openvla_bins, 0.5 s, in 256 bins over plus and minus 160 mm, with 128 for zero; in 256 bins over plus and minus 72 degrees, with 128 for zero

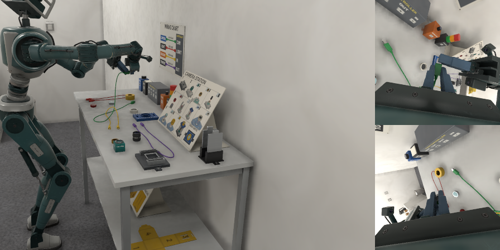R -317 -305 1970, -22 43 87, 25 89 -38, 7. L -351 -306 1969, 68 72 -15, 30 -46 -84, 15. Base. Camera 572, 4 -95 -32

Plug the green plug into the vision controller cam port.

128 128 128 128 128 128 55 128 128 128 128 128 128 0 128 128 128
